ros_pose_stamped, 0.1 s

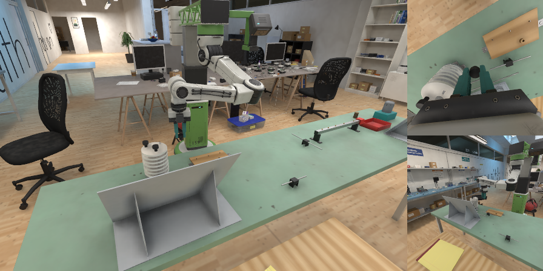R 650 -234 181, 0 0 -100, 9 100 0, 23. Base. Camera 1511 -353 616, -86 23 -45, 26 97 0
pose: {position: {x: 0.6497, y: -0.2336, z: 0.1813}, orientation: {x: -0.046, y: -0.999, z: -0.002, w: 0.000}}
gripper: {position: 0.0235}
base: {forward: 0.0000, left: 0.0000, turn_left: 0.000}

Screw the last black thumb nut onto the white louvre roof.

pose: {position: {x: 0.6592, y: -0.2564, z: 0.2079}, orientation: {x: 0.136, y: -0.991, z: -0.002, w: 0.000}}
gripper: {position: 0.0001}
base: {forward: -0.0001, left: -0.0001, turn_left: 0.000}
